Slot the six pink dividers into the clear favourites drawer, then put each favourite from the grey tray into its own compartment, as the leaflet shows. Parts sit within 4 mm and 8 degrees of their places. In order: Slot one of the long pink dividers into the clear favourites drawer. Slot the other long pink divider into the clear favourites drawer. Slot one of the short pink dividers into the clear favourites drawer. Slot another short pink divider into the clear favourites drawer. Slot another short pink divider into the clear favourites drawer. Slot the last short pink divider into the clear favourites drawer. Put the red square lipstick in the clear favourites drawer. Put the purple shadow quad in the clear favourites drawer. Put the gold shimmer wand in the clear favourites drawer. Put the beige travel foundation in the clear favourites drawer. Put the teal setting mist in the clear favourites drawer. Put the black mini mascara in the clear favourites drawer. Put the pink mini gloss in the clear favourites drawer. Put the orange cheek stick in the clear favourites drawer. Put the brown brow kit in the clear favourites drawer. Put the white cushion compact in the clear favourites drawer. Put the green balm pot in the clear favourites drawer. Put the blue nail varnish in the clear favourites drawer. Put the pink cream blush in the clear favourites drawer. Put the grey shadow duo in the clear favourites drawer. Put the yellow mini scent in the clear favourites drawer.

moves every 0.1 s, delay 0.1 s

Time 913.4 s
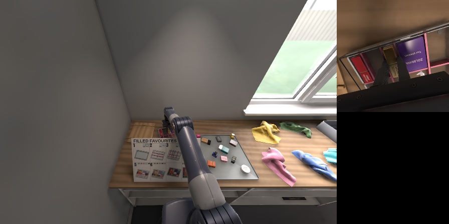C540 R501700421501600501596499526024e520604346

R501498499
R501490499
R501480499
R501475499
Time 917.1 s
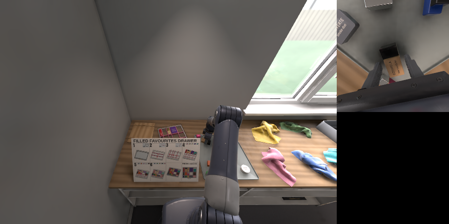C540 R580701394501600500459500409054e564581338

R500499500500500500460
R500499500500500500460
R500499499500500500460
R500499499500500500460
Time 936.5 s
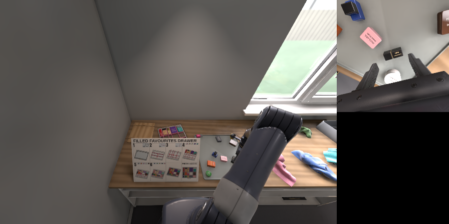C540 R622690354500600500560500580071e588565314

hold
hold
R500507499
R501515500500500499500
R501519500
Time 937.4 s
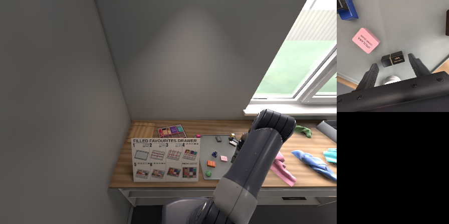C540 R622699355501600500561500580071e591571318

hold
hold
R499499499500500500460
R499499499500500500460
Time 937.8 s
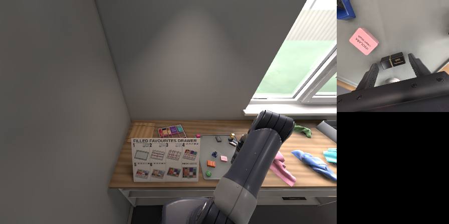C540 R622701354501600500561500579071e591572318

R499499500500500500460
R500500500500500500460
R500500499500500500460
R500500499500500500490
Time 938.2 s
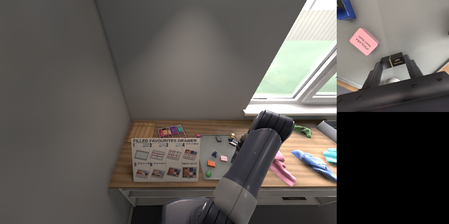C540 R622701355501600500561500579052e591572318

R500500499500500500490
R500500499500500500490
hold
hold
R499500500
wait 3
R500489499
R499476499
R497467501500501500500
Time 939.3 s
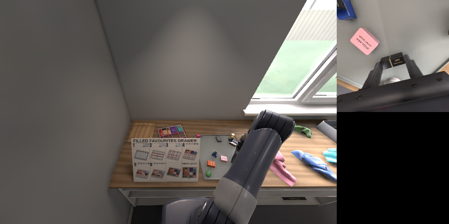C540 R622699354501600500561500579052e591571317

R492466504500505500500
R477473513501516500500
R461485521501527501500
R453495526501533501500
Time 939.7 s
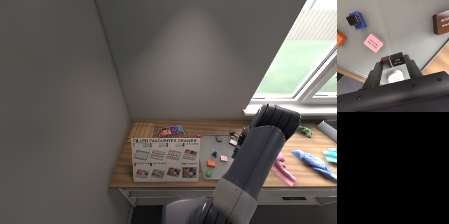C540 R617686357501600501570499572052e584562315

R449499528501536501500
R449501528501536501500
R449500528501536502500
R449500528502536502500
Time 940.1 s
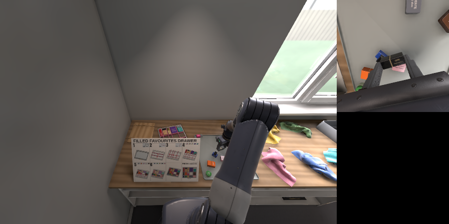C540 R596685369501600501596499527052e572560321

R450501527502535502500
R449501525501534502500
R448501523501533502500
R446500521501531502500
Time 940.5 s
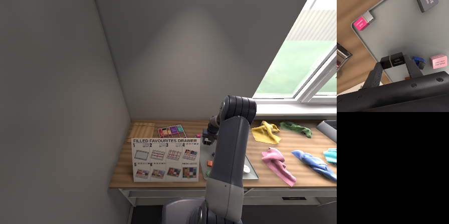C540 R573685381500600503597501474052e559562327

R445500519501528502500
R444500518501525502500
R445501515501523502500
R444501513501521502500
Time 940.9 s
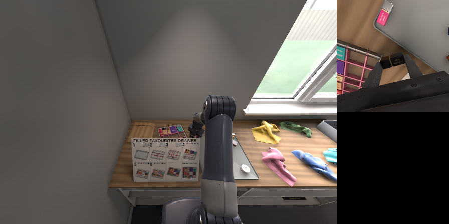C540 R546686390500600505574504433052e542564332

R443500510500519502500
R443500508500517502500
R444501507501515502500
R443500506501514502500
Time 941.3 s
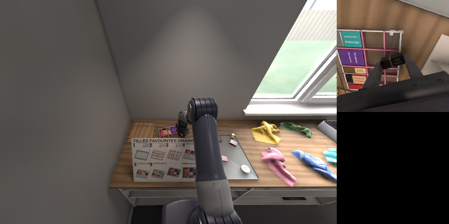C540 R523687394499600506554505416052e532567333

R443500505500514501500
R445501505500513501500
R449502505500512502500
R464505503501509502500
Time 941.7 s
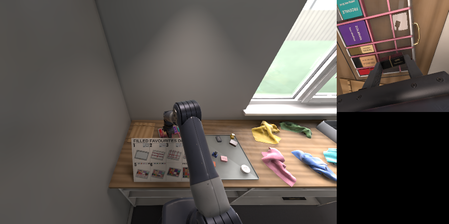C540 R495687397499600506533506406052e515573333

R481509501501505501500
R493506501
hold
R501499499500500500500
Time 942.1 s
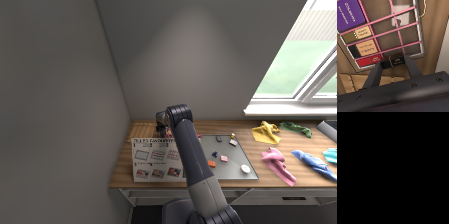C540 R487690398498600507527507404052e512577334

hold
R501500499
R502506499
R503512499
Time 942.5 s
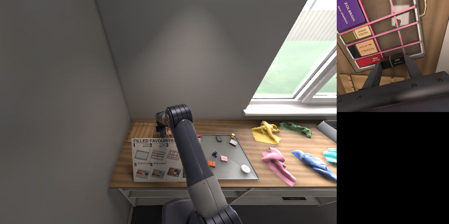C540 R487691398498600507527507404052e512577334

R502514500500499501500
R501514500
R501512499
R501511498
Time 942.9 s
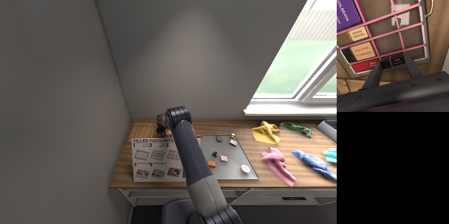C540 R488698398498600507528507404052e512581336

R501506499
hold
hold
hold
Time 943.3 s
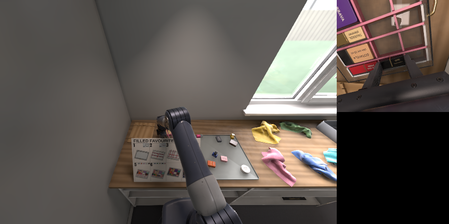C540 R488700398498600507528507404052e512583337

R501500499501500500510
R501500499501500500503
R501499499
R501492499500500500500
R501482498
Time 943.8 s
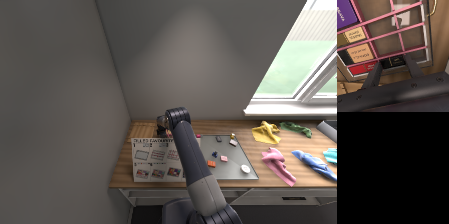C540 R488700398498600507528508404055e512582337

R501476497
R503475497
R512476499500501500500
R525479501499502500485
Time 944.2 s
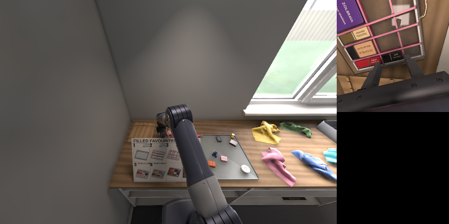C540 R488691397498600507528508404055e513576334

R540488503499503500500
R551497505499503500500
R556500505498504500500
R557500506498504499500
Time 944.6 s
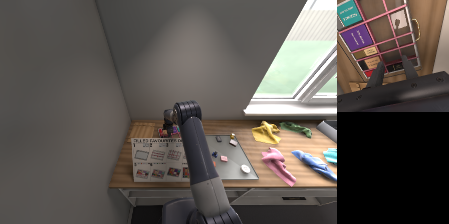C540 R507686400498600506523506403040e525571335

R557501506499504499500
R556501505499504500500
R556501505499504500500
R555501506499504499500
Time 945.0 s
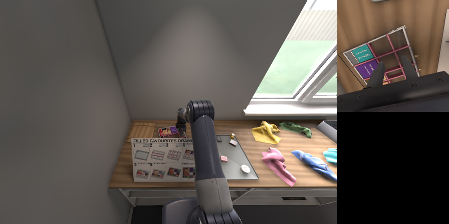C540 R529686402499600503518504402040e535572337

R555501506498504499500
R556501505498504499500
R554501505499504499500
R549502505499503499500
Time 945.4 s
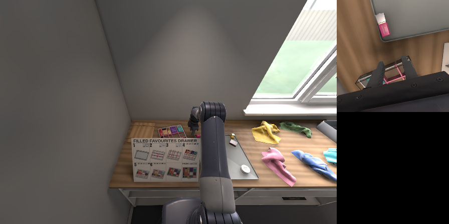C540 R553687406500600501511501401040e548576339

R535506503
R519510501500501500500
R507507500
hold
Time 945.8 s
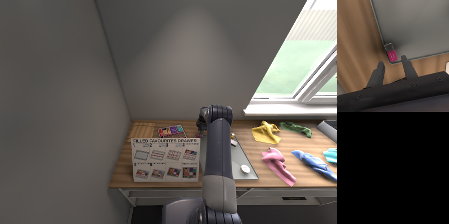C540 R568690408500600500508500400040e556582340

hold
R500507500500500499500
R502515501
R502518501
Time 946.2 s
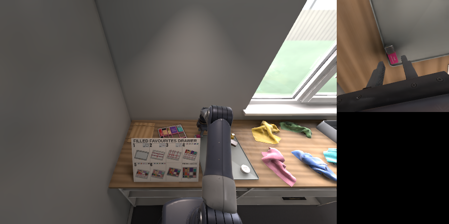C540 R569693408501600500508499400040e557585342

R501516500501499500500
R500514499
R500511499
R500506499
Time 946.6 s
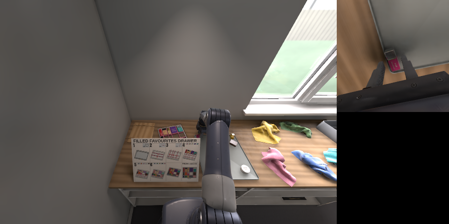C540 R570700408501600500509500400040e557589343

hold
hold
R500499500500500500460
hold
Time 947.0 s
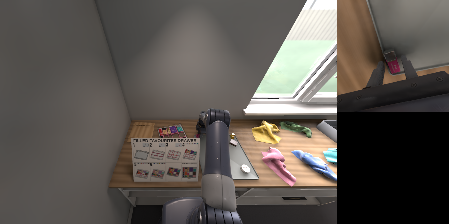C540 R570701408501600500509500400038e557589343

hold
hold
hold
hold
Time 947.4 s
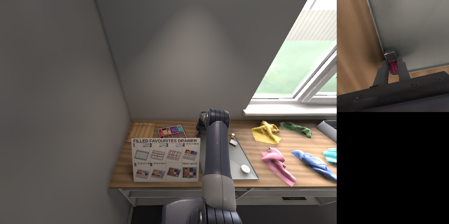C540 R570701408501600500509500400021e557589343

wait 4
R501499499
hold
hold
hold
R500488499
R500476499
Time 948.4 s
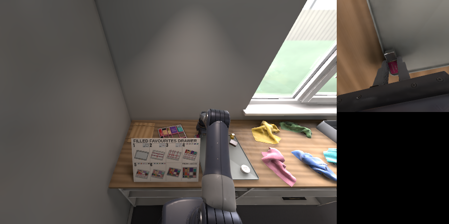C540 R570701408501600500509500400021e557589343

R497467498500498500500
R492465498500494500500
R478474498500483500500
R463486497499471500500
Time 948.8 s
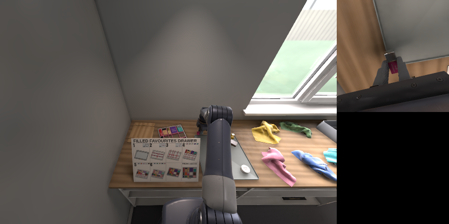C540 R568689408501600501513500401021e556581340

R456495497500466500500
R454500497500464500500
R454501497500463500500
R453501497500463501500
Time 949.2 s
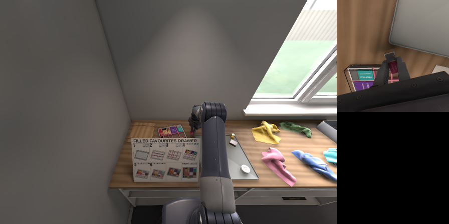C540 R548685407501600500564499423021e543576339

R453501496500463501500
R454501496500464500500
R454501496500463500500
R455501496500464501500
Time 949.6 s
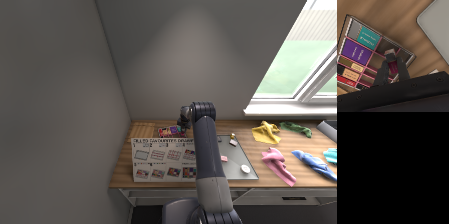C540 R530686405501600501593499463021e535575338

R455501497500465501500
R460501497501468500500
R471506497501477500500
R484510498500487500500
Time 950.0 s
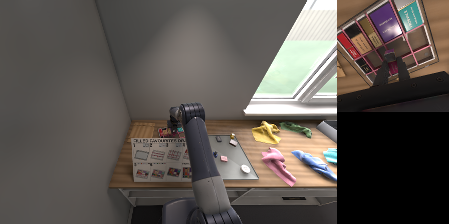C540 R510687404501600501599499515021e525577338

R494507499500494501500
hold
hold
hold
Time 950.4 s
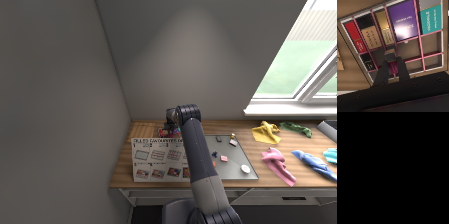C540 R506690403500600501596500528021e522579338

hold
hold
R501499500
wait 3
R501506498
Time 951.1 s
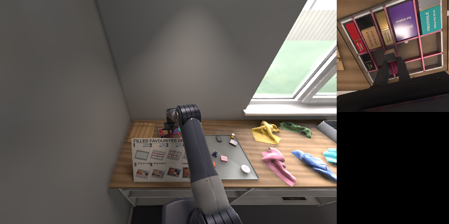C540 R506690404500600501596500528021e522579338

R501512498
R501514498
R501511498
R501510499
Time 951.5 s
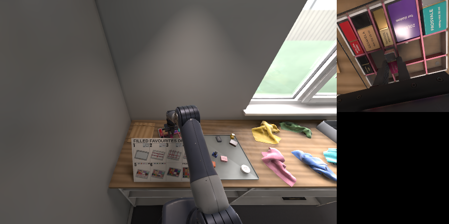C540 R506695403500600501596500528021e522581340

R501510500
R501510499
R501508499
R501504499
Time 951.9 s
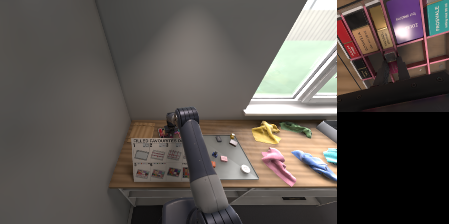C540 R506700403500600501596500528021e522585341

hold
hold
R500500499500500499510
R500500499500500499503
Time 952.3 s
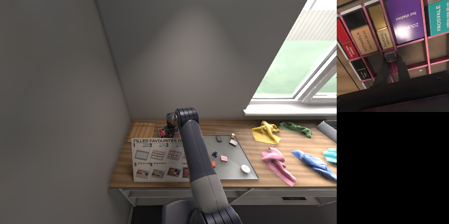C540 R506700403500600501596500527021e522585341

R501495499
R501486499
R500477499
R500473499
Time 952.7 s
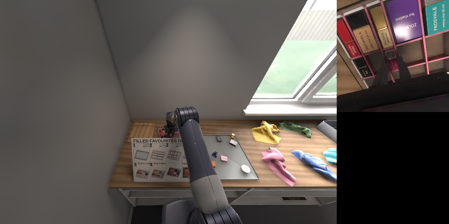C540 R506696403501600501596499528024e521584340

R508474497
R521476493
R536483489500501501540
R549492486500502501540
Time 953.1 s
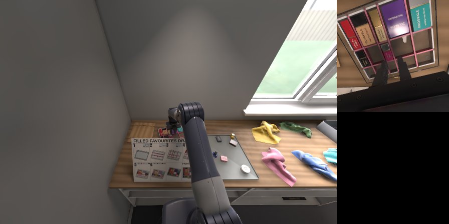C540 R512686402501600501596499527024e524575337

R557498483500502500540
R559500482500501500534
R558500482500501500500
R559500482500502499500
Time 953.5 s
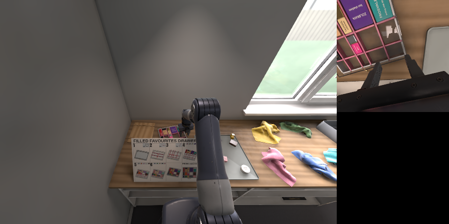C540 R536685395500600501597500525059e537568334

R557500478500503499500
R554500473500505500500
R549500465500508500500
R540500458500511499500
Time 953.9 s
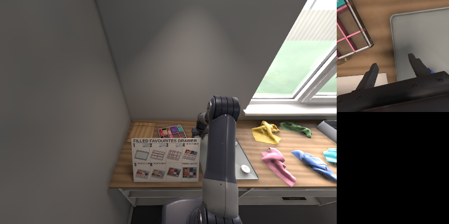C540 R563686383500600501599500517071e554562328

R532501451499514499500
R524501445499516500500
R518501443499517500500
R515501444499517499500
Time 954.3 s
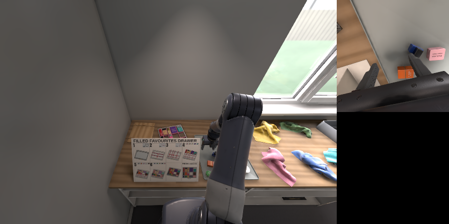C540 R574686363500600501600500497071e560556322

R511504453499514499500
R507509470500509500500
R504510485500505500500
hold
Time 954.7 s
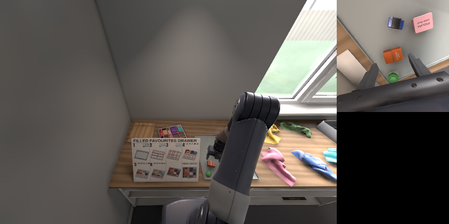C540 R579689346500600501598500479071e565552316

hold
hold
R500500499
hold
R499504499
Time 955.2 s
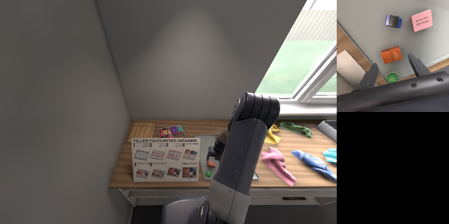C540 R579690345501600500598499478071e566553316

R498511500
R498517500
R498519500500499500500
R499517500
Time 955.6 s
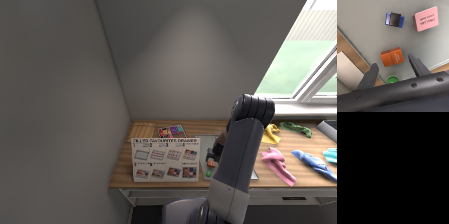C540 R578695345501600500598499478071e567556319

R500514499
R500508499
R500503499
hold
